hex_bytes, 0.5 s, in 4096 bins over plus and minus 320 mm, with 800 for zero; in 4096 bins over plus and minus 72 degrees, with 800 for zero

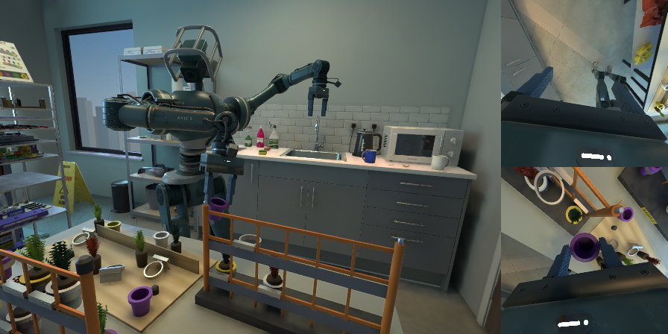R -79 232 626, -8 97 -23, -83 -19 -52, 53. L 318 -3 1199, 0 100 0, -70 0 -71, 110. Base. Camera 482, 1 22 98, 100 -3 0

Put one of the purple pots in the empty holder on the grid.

A5970884B7F08E5C04904800800800800800800000800800800
